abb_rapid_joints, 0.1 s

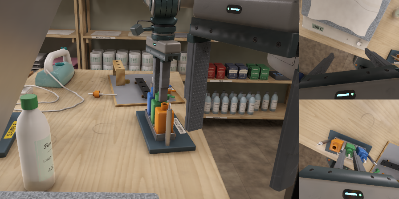R joints 94 6 -94 102 -88 86 72, 503 90 980, 0 0 -100, 40 -92 0, 29. L joints 106 86 -86 104 96 -109 49, 444 598 1110, 0 0 -100, 50 -86 0, 128. Torso joints 722. Base. Camera 545 895 1278, -1 -93 -36, -100 0 3
T_ROB_R: MoveAbsJ [93.6,5.9,-93.6,101.9,-87.6,86.0,72.4], vmax, fine, tool0;
T_ROB_R: g_MoveTo 28.6;
T_ROB_L: MoveAbsJ [105.9,86.1,-85.6,103.6,95.8,-109.3,48.6], vmax, fine, tool0;
T_ROB_L: g_MoveTo 128.0;
Set_torso [721.8];
Set_base [0.0,0.0,0.0];

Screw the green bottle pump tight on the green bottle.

T_ROB_R: MoveAbsJ [94.4,5.7,-94.4,101.7,-86.6,85.2,107.1], vmax, fine, tool0;
T_ROB_R: g_MoveTo 20.7;
T_ROB_L: MoveAbsJ [106.0,86.1,-85.5,103.5,95.9,-109.5,48.6], vmax, fine, tool0;
Set_torso [720.3];
